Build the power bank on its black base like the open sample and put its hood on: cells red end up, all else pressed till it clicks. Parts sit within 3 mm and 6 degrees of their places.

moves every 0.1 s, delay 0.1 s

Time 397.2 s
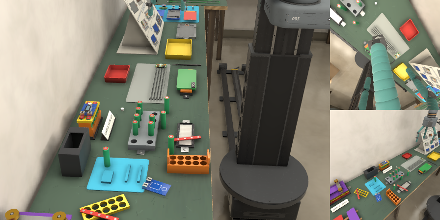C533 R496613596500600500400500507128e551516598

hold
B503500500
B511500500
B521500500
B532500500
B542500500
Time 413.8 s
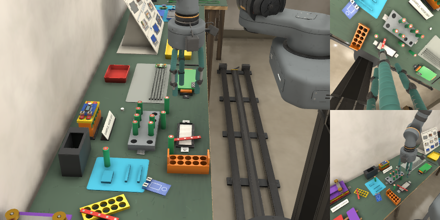C533 R514641503500600500405500532055e539513509

R502508498e495505501
R500503499e498502501
hold
hold
hold
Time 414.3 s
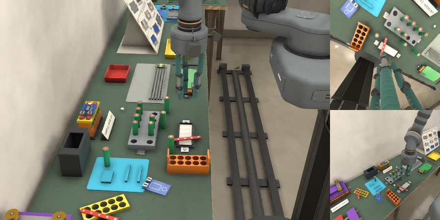C533 R515644502500600500406500534035e536516510

R500502500
R500508500e500508500
R500515500e502516500
R500520500e502521500
R500524500e497524499
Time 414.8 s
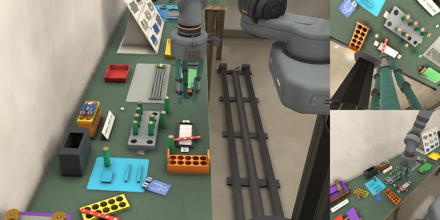C533 R515649502500600500406500534035e536519510

R500526500e494524498
R500523500e497522499
R500520500e500521500
R500519500e501520501
R500519500e500520500
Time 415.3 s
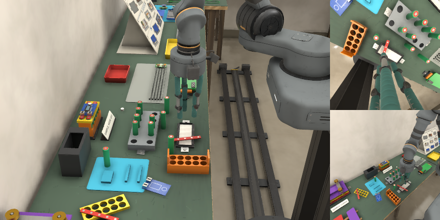C533 R515663502500600500406500534035e535534509

R500519500e500520500
R500519500e501519500
R500520500e500520500
R500520500e500521500
R500520500e501520500
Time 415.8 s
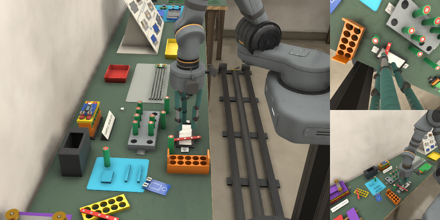C533 R515673502500600500406500534035e535543509

R500517500e504519502
R500511500e507514503
hold
R500501500
hold
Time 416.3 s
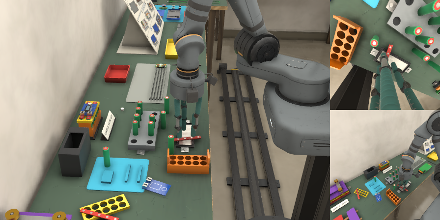C533 R515679502500600500406500534035e537551510

hold
hold
R501505500
R501509500
R500510500
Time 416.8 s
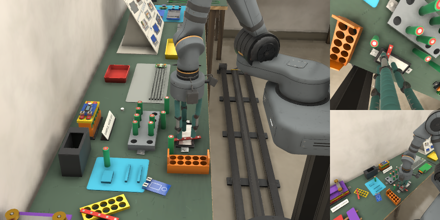C533 R515681502500600500406500534035e536551510

R500510500e495507500
R500509500e497507501
R500506500500500500465
R500503500
hold
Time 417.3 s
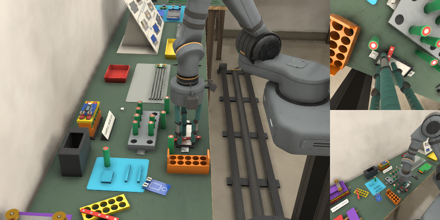C533 R515685502500600500406500534032e532555509

R501502500500500499500
hold
hold
hold
hold
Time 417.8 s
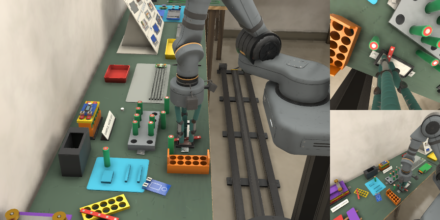C533 R515685502500600500406501534020e532555509

R499500501
R499494501500504500500
R500488505500510500500e517494512
R503490523500519500500e519496525
R506495543500528500500e518500536
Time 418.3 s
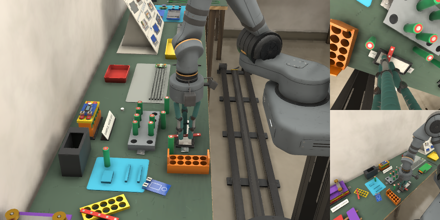C533 R515682504500600500410500544019e536554511

R505499552500533500500e519504541
R505500554500534500500e517504540
R506500553500533500500e512501536
R505500553501534500500e512503534
R504502547501531500500e506502528
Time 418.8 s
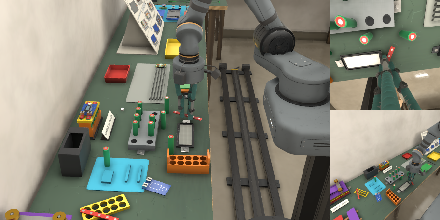C533 R518681533501600499454502589019e544555532

R505504538501525500500e502504522
R502508522502514500500
R500510509
R500507502501500500500
R500503500
